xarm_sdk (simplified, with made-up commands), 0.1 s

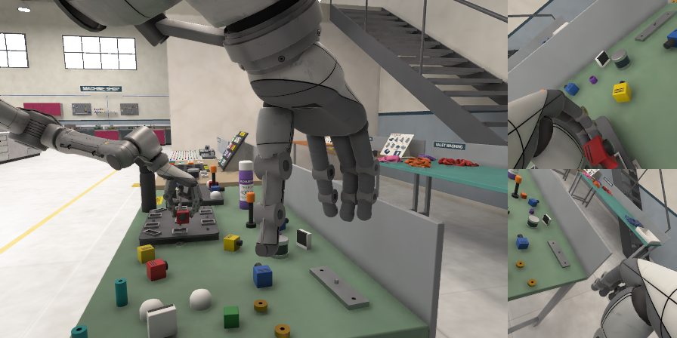R 588 -390 261, 0 0 -100, 94 34 0, 104, tips 9 -10 133, 25 112 135, 6 113 135, -11 113 131. L 648 286 88, 0 0 -100, -96 27 0, 29, tips 15 -26 134, 26 -71 135, 7 -71 135, -12 -47 60. Base. Camera 420 -620 349, 45 88 -15, 89 -45 -1
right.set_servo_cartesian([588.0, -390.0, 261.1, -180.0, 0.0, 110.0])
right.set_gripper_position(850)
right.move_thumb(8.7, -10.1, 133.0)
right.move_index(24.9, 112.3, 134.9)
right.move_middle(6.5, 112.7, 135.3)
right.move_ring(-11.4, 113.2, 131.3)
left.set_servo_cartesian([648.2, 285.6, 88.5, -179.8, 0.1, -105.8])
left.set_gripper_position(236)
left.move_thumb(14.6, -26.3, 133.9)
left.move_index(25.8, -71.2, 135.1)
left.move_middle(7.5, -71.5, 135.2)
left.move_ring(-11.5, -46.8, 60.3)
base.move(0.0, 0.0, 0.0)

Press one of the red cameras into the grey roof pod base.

right.set_servo_cartesian([588.1, -389.9, 261.1, -180.0, 0.1, 110.0])
right.move_thumb(8.8, -9.9, 133.1)
right.move_index(24.9, 112.2, 134.9)
right.move_middle(6.5, 112.7, 135.4)
right.move_ring(-11.4, 113.0, 131.4)
left.set_servo_cartesian([638.2, 291.5, 84.2, -180.3, -0.1, -105.4])
left.set_gripper_position(113)
left.move_thumb(16.6, -54.3, 124.9)
left.move_index(24.0, -58.8, 131.5)
left.move_middle(6.5, -57.0, 129.3)
left.move_ring(-11.1, -46.2, 60.4)
base.move(0.0, 0.2, 0.0)
